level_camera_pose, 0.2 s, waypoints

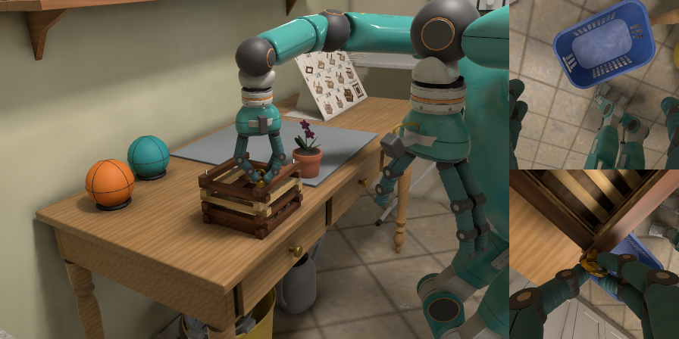R -6 363 844, -1 100 1, 97 0 23, 6, tips 0 -12 146, 12 11 147, -12 11 147. L 206 295 516, 0 100 0, -50 0 87, 126, tips 0 75 145, 12 -74 147, -12 -74 147. Base. Camera 514, -2 39 92, 100 5 0
R498591461499600501597500523006t500500500i500500500m500500500 L551574379500600500450500587126t500500500i500500500m500500500 B500500500

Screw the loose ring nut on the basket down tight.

R498591461499600502597501474000t500506500i500494500m500494500 L552574379500600500451500587126 B501500500
